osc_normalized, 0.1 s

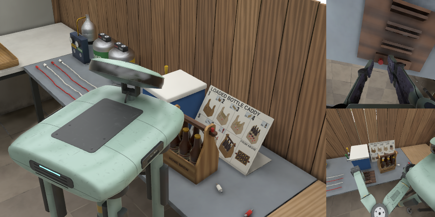R 531 360 72, 0 0 -100, -15 -99 0, 36. Base. Camera -787 -701 1261, 73 44 -53, 52 -85 0

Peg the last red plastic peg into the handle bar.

[0.002, 0.001, -0.022, 0.000, 0.000, 0.000, 0.40, 0.000, 0.000, 0.000]
